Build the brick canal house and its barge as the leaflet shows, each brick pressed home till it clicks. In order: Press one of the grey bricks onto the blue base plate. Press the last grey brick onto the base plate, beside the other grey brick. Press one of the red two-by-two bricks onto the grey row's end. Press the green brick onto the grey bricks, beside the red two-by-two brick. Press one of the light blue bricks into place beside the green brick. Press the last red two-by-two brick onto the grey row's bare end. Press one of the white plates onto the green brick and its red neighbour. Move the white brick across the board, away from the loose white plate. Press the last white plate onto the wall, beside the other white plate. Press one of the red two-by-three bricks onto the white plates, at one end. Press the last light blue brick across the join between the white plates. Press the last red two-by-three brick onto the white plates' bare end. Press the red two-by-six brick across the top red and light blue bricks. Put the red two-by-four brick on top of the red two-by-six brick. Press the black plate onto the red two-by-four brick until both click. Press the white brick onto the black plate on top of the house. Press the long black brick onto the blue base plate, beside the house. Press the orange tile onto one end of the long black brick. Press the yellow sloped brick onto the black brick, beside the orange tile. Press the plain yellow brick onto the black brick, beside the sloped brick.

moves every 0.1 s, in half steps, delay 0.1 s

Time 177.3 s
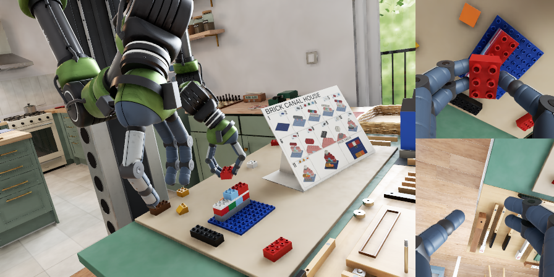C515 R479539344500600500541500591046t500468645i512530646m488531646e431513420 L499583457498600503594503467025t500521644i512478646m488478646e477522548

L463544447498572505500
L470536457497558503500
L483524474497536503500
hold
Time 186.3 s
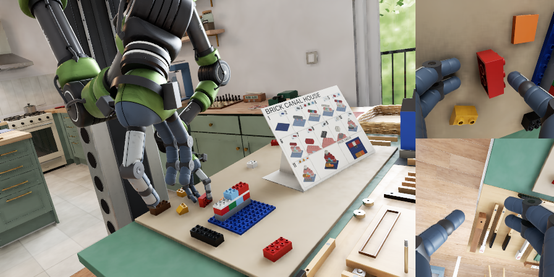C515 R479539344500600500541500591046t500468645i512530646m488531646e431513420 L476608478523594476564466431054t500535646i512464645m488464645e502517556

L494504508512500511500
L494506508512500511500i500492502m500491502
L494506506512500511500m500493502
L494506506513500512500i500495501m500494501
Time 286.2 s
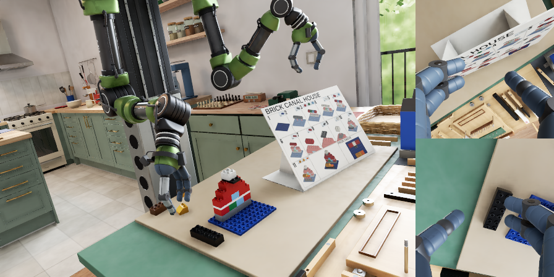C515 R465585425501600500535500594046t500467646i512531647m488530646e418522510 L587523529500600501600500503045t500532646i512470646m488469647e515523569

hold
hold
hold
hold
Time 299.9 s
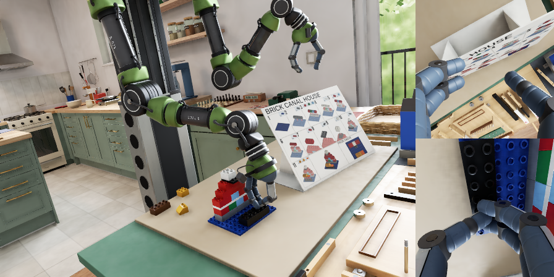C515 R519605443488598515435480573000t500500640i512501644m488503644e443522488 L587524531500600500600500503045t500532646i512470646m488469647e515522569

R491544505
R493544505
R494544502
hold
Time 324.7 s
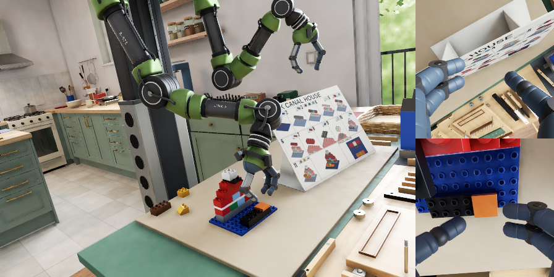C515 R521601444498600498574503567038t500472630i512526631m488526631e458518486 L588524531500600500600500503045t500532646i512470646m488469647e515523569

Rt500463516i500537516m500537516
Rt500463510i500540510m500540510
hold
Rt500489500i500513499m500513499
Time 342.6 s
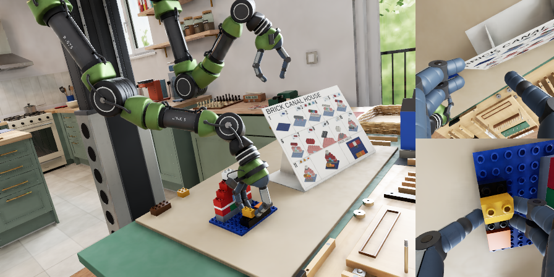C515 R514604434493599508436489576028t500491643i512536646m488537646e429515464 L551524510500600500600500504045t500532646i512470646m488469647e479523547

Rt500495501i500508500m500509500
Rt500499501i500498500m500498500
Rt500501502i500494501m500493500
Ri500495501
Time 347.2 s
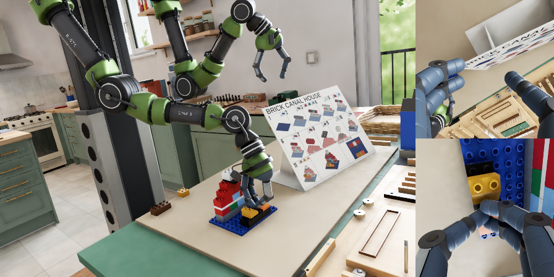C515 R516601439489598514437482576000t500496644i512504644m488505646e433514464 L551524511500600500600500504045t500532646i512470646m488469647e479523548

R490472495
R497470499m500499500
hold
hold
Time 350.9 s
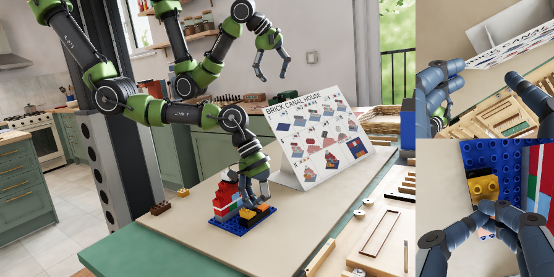C515 R514601437488598514437482575000t500496644i512501645m488501646e430515464 L551524510500600500600500504045t500532646i512470646m488469647e478523548

R496528501i500501500
R496518501
R495512504t500502499i500496498m500496498
R495498504t500510494i500488494m500488494
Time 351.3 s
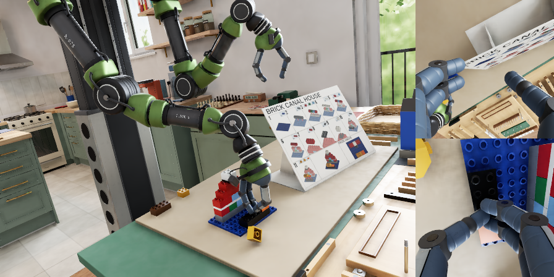C515 R515604437489598514437482576000t500497643i512504646m488504646e432514464 L551524510500600500600500504045t500532646i512470646m488469647e478522548

R497482503t500518489i500482490m500482490
R496466501t500516490i500485492m500485492
R500456500t500509495i500491496m500491496
R496466499t500502499i500497499m500497499
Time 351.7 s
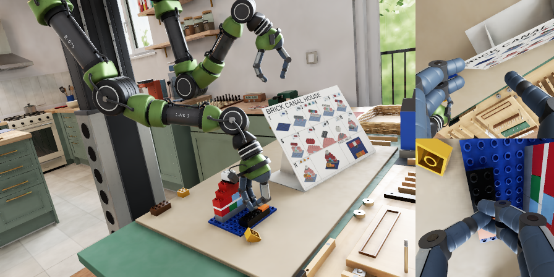C515 R515601437488598514437482575000t500498642i512501645m488501645e431515464 L551524510500600500600500504045t500532646i512470646m488469647e479523547

Rt500496502i500502501m500502501
Rt500496502i500502501
Rt500497501
Rm500501500
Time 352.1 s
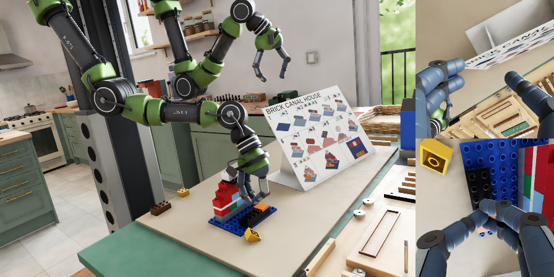C515 R514597437488598514437482575000t500495644i512503646m488503646e429516464 L551524510500600500600500504045t500532646i512470646m488469647e478523548

hold
hold
R501486497t500497500i500502500m500502500
R504474494t500490501i500510501m500510501
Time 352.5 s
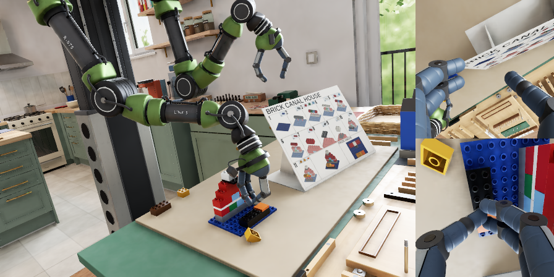C515 R514598437488598514437482575000t500494644i512503646m488503646e429515464 L551524510500600500600500504045t500532646i512470646m488469647e478523547

R507464491t500483502i500516501m500516501
R507466491t500484502i500519501m500519501
R504476492t500489501m500513500
Rt500495500
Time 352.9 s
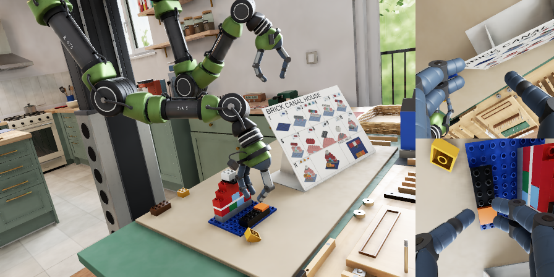C515 R516592436488598514437482575024t500478645i512519647m488519647e429515464 L551524510500600500600500504045t500532646i512470646m488469647e478523548

Ri500503500
R498498501
Rt500501500i500499499m500499500
Rm500499500
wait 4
R498492501
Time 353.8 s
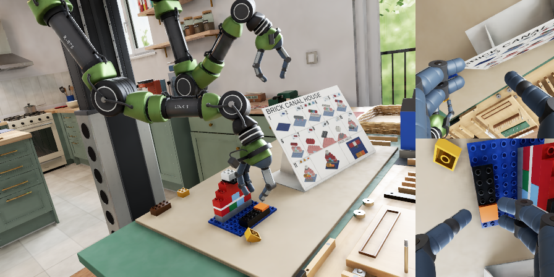C515 R516591435488598514437482575030t500476645i512523646m488523647e430515464 L551524510500600500600500504045t500532646i512470646m488469647e478523548

R495486498
R480492479506500494500
R461502456513500489500
R439514430519498483500
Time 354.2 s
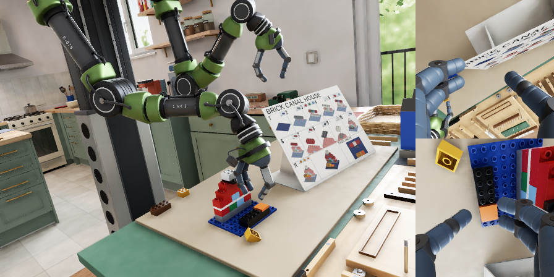C515 R515590434490598516437481575030t500476645i512523646m488523647e429516464 L551524510500600500600500504045t500532646i512470646m488469647e478523548

R426518416524498477500
R427518418524498477500
R438516431519498481500
R461508456511500488500
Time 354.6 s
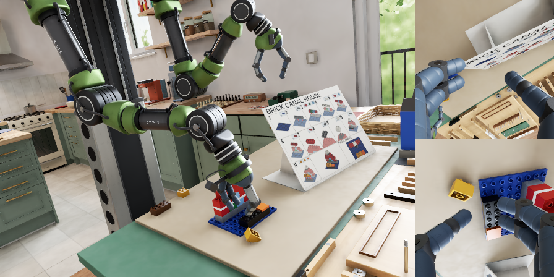C515 R503593420502596529433479572030t500476645i512523646m488523647e418519460 L551524510500600500600500504045t500532646i512470646m488469647e478523548

R483504481504500494500
hold
hold
hold
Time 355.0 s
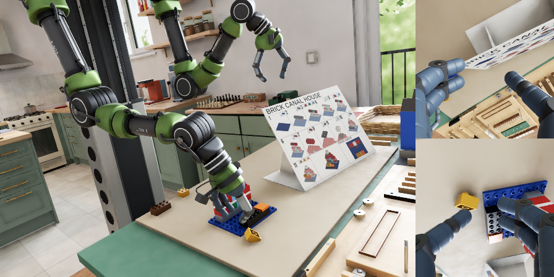C515 R500594416505594532432479571030t500476645i512523646m488523647e415519459 L551524510500600500600500504045t500532646i512470646m488469647e478523548

hold
R498498501
Rt500505500i500496500m500495500
hold
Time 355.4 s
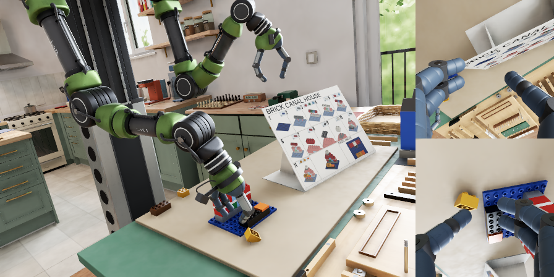C515 R500594416505594532432479571030t500476645i512523646m488523647e415519459 L551524510500600500600500504045t500532646i512470646m488469647e478523548

Rt500505500i500496500m500495500
Rt500505500i500496500m500495500
Rt500505500i500496500m500495500
Rt500505500i500496500m500495500
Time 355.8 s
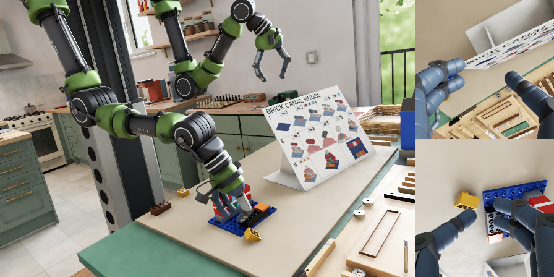C515 R500594416505594532432479571018t500483645i512518646m488516647e415519459 L551524510500600500600500504045t500532646i512470646m488469647e478523548

Rt500505500i500496500m500495500
Rt500505500i500496500m500495500
Rt500505500i500496500m500495500
Rt500505500i500496500m500495500
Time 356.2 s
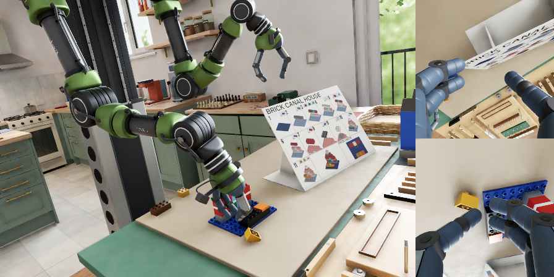C515 R500594416505594532432479571007t500488645i512513646m488511647e416519459 L551524510500600500600500504045t500532646i512470646m488469647e478523548

Rt500505500i500496500m500495500
Rt500504500i500496500m500495500
Ri500496500
Ri500496500
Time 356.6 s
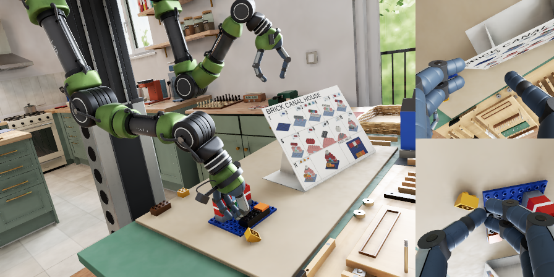C515 R500594416505594532432479571000t500494645i512509646m488505647e416519459 L551524510500600500600500504045t500532646i512470646m488469647e478523548

Ri500501500
Rt500507497i500496498m500494497
R498512501t500515492i500490495m500488494
R498534501t500522486i500483491m500482490
R498552501t500516491i500489495m500486493
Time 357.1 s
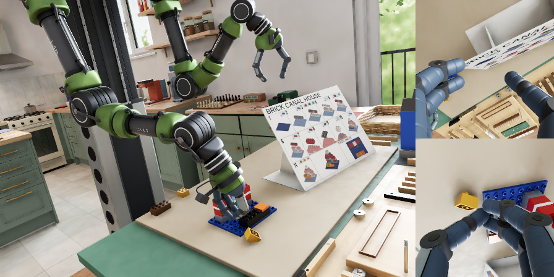C515 R500595416505594532432479571000t500497644i512505645m488504646e416519459 L551524510500600500600500504045t500532646i512470646m488469647e478523548

R498562501t500508496i500495498m500492496
R503558501t500501500i500501500m500498499
R510550503t500498501i500503501m500499500
R522532503i500502501m500499500
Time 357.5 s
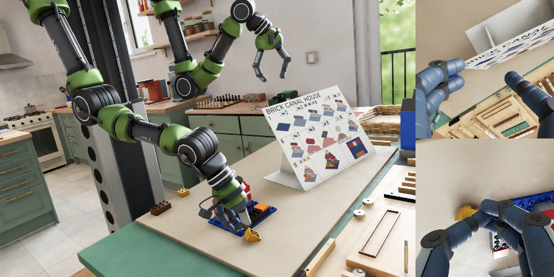C515 R500605416505594533433479571000t500498644i512505645m488503646e419518457 L551524510500600500600500504045t500532646i512470646m488469647e478523548

R532516506
R540504505m500499499
R544502506t500502499i500498499m500495498
R546498505t500503498i500497499
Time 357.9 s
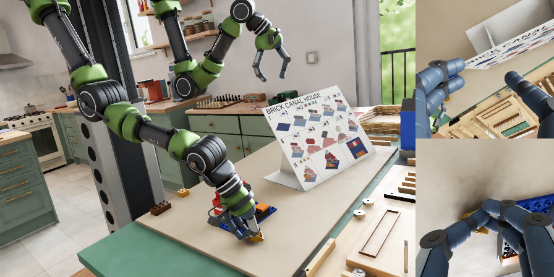C515 R505609417505594533432479571000t500497644i512507646m488504647e425515454 L551524510500600500600500504045t500532646i512470646m488469647e478523548

R544498506t500504498i500497499m500495498
R542498506t500505498i500497499m500495498
R541498507t500506498i500496499m500494498
R534498505t500507497i500495498m500493497
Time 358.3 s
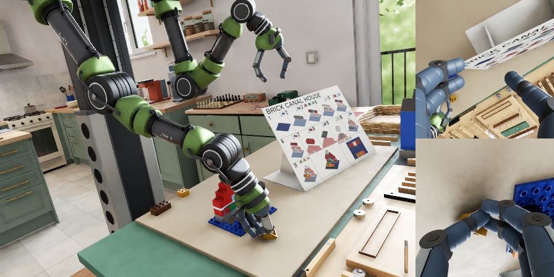C515 R514609418505594532432479571000t500497644i512505645m488504646e433511451 L551524510500600500600500504045t500532646i512470646m488469647e478523548

Rt500507497m500492497
Rt500508496i500494497m500492496
Rt500507497i500495498
Rt500503499i500498499m500495498
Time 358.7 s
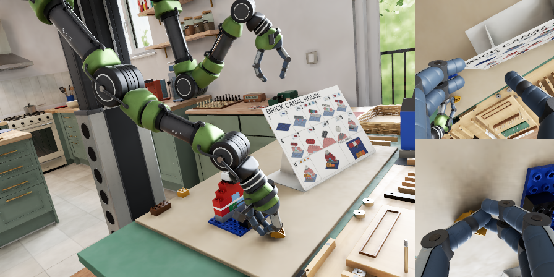C515 R518609418505594532432479571000t500498644i512505645m488503646e439507449 L551524510500600500600500504045t500532646i512470646m488469647e478523548

Rt500502500i500499500m500496499
R496496499t500503499m500496498
R489494500i500498499
R487486500t500502499m500496498
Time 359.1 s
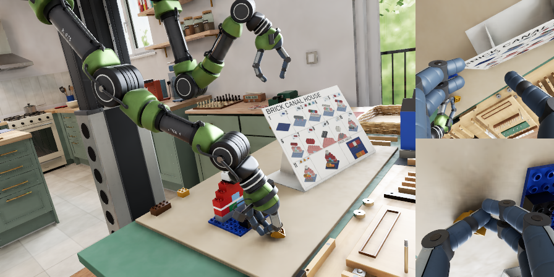C515 R518609418505594532432480571000t500498644i512506646m488504647e439507449 L551524510500600500600500504045t500532646i512470646m488469647e478523548

R489470500t500503498i500497499m500495498
R494466500t500502498i500498499m500496498
R496474501t500500499i500499500m500498499
hold
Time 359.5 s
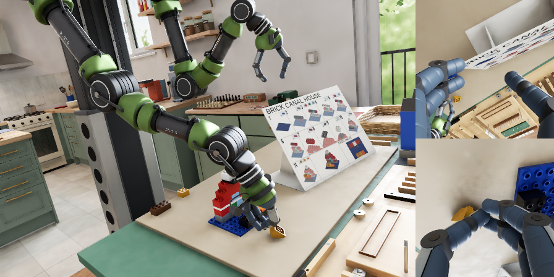C515 R517605418505595532432480571000t500497644i512505646m488504646e434511451 L551524510500600500600500504045t500532646i512470646m488469647e478523548

hold
Rt500501500
hold
R498486501t500498501i500502500m500501500
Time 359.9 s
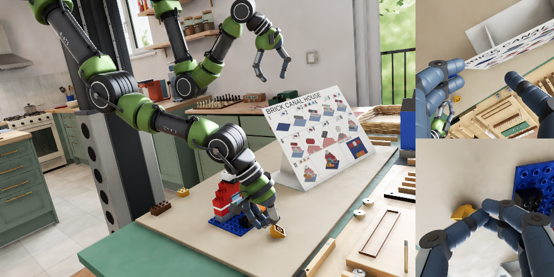C515 R517604418505594532433479571000t500496644i512505646m488504646e433511451 L551524510500600500600500504045t500532646i512470646m488469647e478523548

R498462501t500487502i500511501m500512501
R498446501t500479501i500515500m500518500
R498444501t500477500i500521500m500521500
R498458501t500482500i500517500m500519500
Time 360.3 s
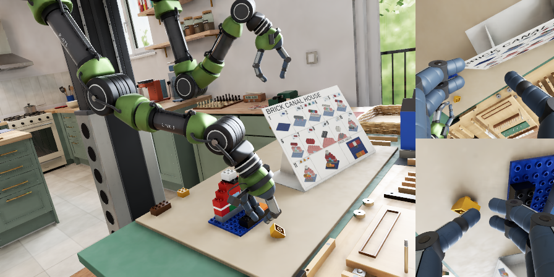C515 R517598418505595532433480571016t500482646i512516646m488515647e431513453 L551524510500600500600500504045t500532646i512470646m488469647e478523548

Rt500490500m500512500
R498490501m500506500
hold
hold
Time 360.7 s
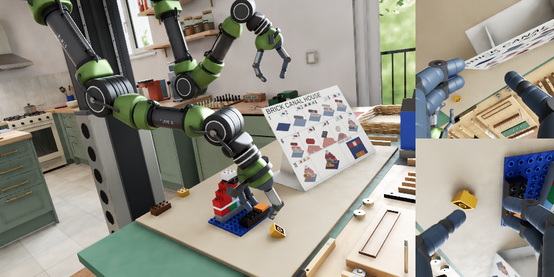C515 R517594418505595532433479571044t500469646i512530646m488530647e429513454 L551524510500600500600500504045t500532646i512470646m488469647e478523548

hold
R501498502497508499500
R501500504493516498500
R504500505490528497500
R504502505488536496500
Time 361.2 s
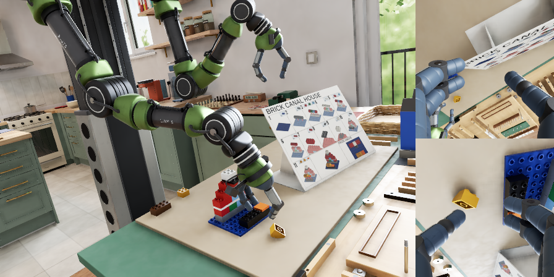C515 R517594418507595531435481574044t500469646i512530646m488530647e429514454 L551524510500600500600500504045t500532646i512470646m488469647e478523548

R506500504489540493500
R508500504488540491500
R508502504488540491500
R506502504490540491500
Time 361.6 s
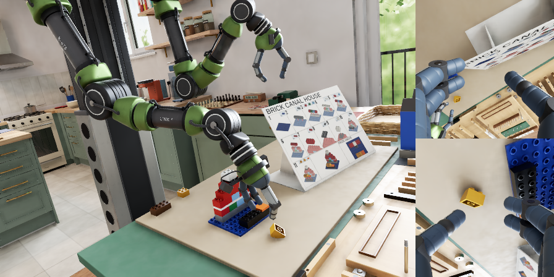C515 R518594419516596522453488588044t500469646i512530646m488530647e426516458 L551524510500600500600500504045t500532646i512470646m488469647e478523548

R506502504492542490500
R506502506492542488500
R508500506493540486500
R508500506493540486500
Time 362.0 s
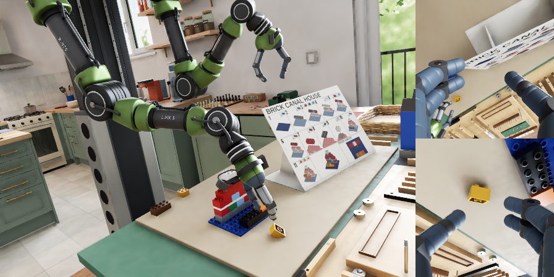C515 R520595419526596511476495597044t500469646i512530646m488530647e424517461 L551524510500600500600500504045t500532646i512470646m488469647e478523548

R506500504495540485500
R506502504497540484500
R505502502497534486500
R503502503498528488500
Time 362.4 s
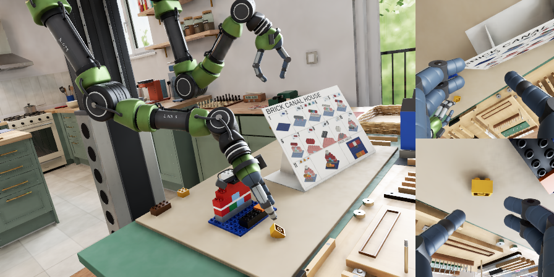C515 R522595419536593500500500600044t500469646i512530646m488530647e424518464 L551524510500600500600500504045t500532646i512470646m488469647e478523548

hold
R499500503501508496500
hold
hold
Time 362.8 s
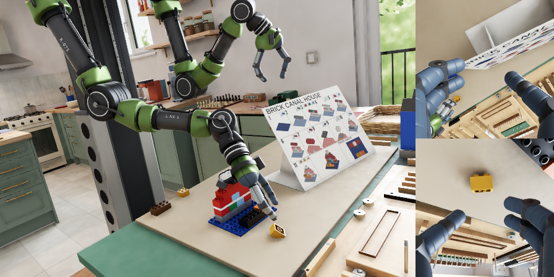C515 R523596420540591495512500599044t500469646i512530646m488530647e424518465 L551524510500600500600500504045t500532646i512470646m488469647e478523547

hold
R499530496
R500560494
R500576494
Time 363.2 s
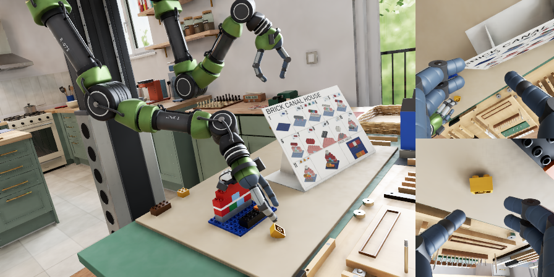C515 R523598419541591495512500599044t500469646i512530646m488530647e424517464 L551524510500600500600500504045t500532646i512470646m488469647e478523548

R499566498
R498542501
hold
hold
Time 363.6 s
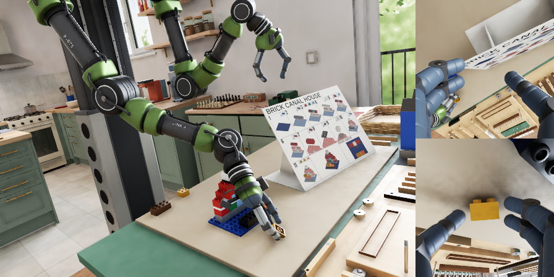C515 R523609419541591495512500599044t500469646i512530646m488530647e431514462 L551524510500600500600500504045t500532646i512470646m488469647e478523547

hold
hold
Rt500504500i500496500m500495500
Rt500505500i500495500
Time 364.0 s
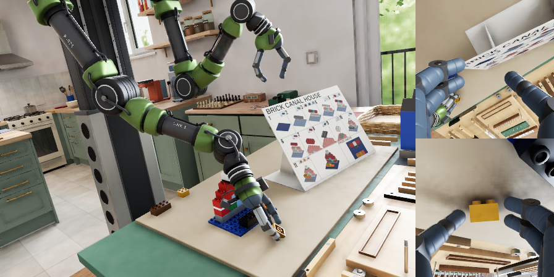C515 R523609419541591495512500599044t500469646i512530646m488530647e432514462 L551524510500600500600500504045t500532646i512470646m488469647e478523548

Rt500505500m500495500
Rt500505500i500495500m500495500
Rt500505500i500495500m500495500
Rt500505500m500494500
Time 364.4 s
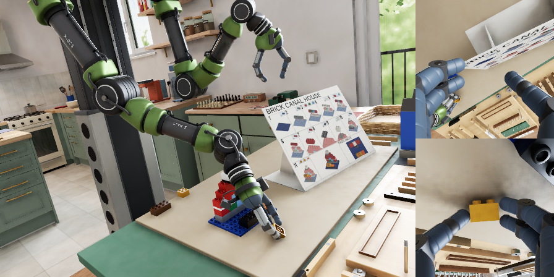C515 R523609419541591495512500599032t500475646i512524646m488524647e432514462 L551524510500600500600500504045t500532646i512470646m488469647e478523548

Rt500505500i500495500m500494500
Rt500505498i500497499m500496498
Rt500514495i500490497m500490496
Rt500523490i500483494m500483493
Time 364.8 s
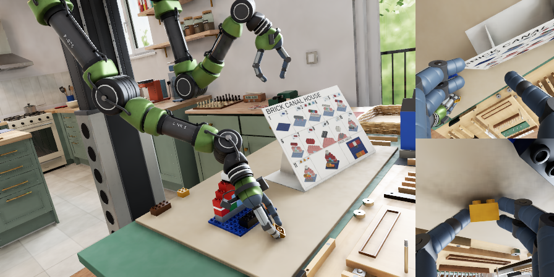C515 R523609419541591495512500599027t500477646i512522647m488521647e432514462 L551524510500600500600500504045t500532646i512470646m488469647e478523548

Rt500525489i500480493m500481493
Ri500479492
R496496499i500478492m500482494
R496472499t500521491
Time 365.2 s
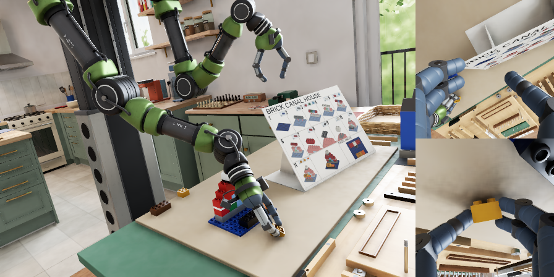C515 R523609419541591495512500599023t500481644i512523647m488519646e432514462 L551524510500600500600500504045t500532646i512470646m488469647e478523548

R498442501
R497404503498498501500
R493382511494492500500
R481378530479476501500
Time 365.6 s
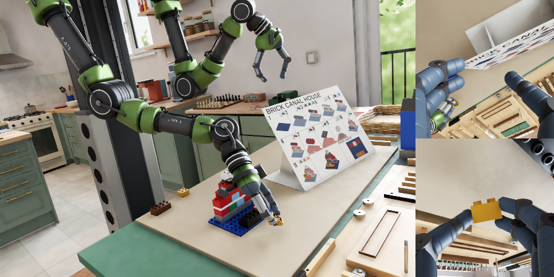C515 R523598419541591495512501599023t500481644i512523647m488519646e426517464 L551524510500600500600500504045t500532646i512470646m488469647e478523548

R470388549462460501500
R459408565450448503500
R456422573442442503500
R454432575439442507500
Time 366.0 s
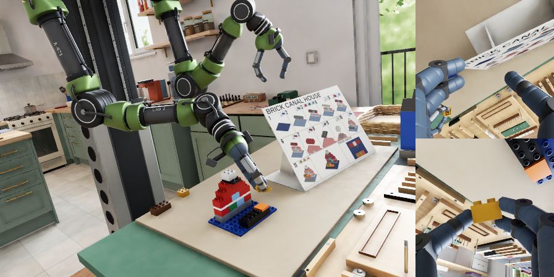C515 R518580427542589484488522597023t500481644i512523647m488519646e411521470 L551524510500600500600500504045t500532646i512470646m488469647e478523548

R454438575438440509500
R454444575439442513500
R454454575438442515500i500477491m500482493
R455464577436444518500
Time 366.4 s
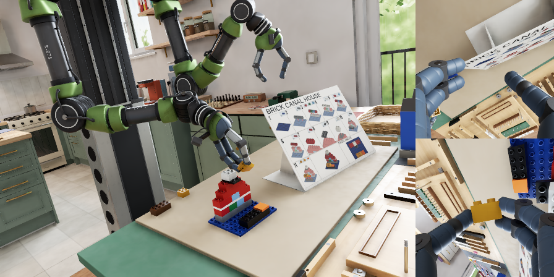C515 R510569440545583467455553572023t500481644i512523647m488519646e393523474 L551524510500600500600500504045t500532646i512470646m488469647e479523547

R455476577438446522500
R455488577436448524500
R454500575437450526500
R454512573436452529500
